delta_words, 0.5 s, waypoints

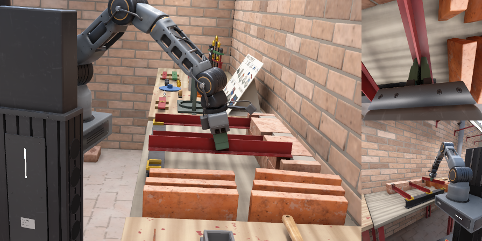R 142 388 1180, 24 97 0, 2 0 -100, 3. Base. Camera 1298, 2 26 96, 100 -6 0

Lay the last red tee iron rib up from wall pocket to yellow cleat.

R down 4 away 2 close 3 B500500500
